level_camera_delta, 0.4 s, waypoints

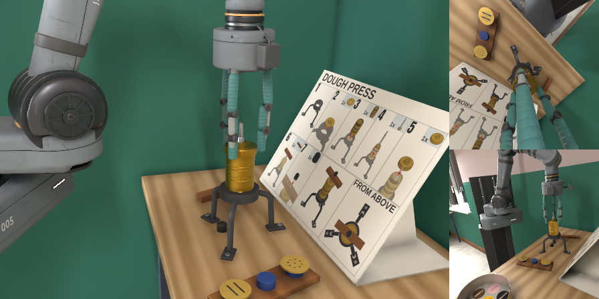R 32 259 741, 0 100 0, -99 0 -13, 58. Base. Camera 438, 0 34 94, 100 -1 0

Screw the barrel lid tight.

R499500501500500500512
